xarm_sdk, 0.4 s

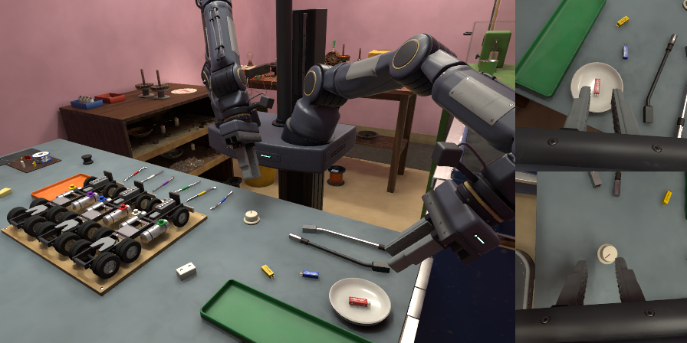R 405 180 98, 25 45 -86, 93 15 35, 32. L 529 539 106, 26 -62 -74, -92 -39 0, 24. Camera 953 610 426, -73 -54 -42, -59 81 -4
right.set_servo_cartesian([404.8, 179.9, 98.0, 158.1, -22.2, 107.6])
right.set_gripper_position(245)
left.set_servo_cartesian([529.4, 539.0, 105.8, -180.0, -42.3, -67.0])
left.set_gripper_position(183)

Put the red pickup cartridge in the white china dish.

right.set_servo_cartesian([405.1, 180.0, 97.8, 158.1, -22.2, 107.6])
right.set_gripper_position(249)
left.set_servo_cartesian([529.3, 539.8, 108.5, -180.1, -42.4, -67.1])
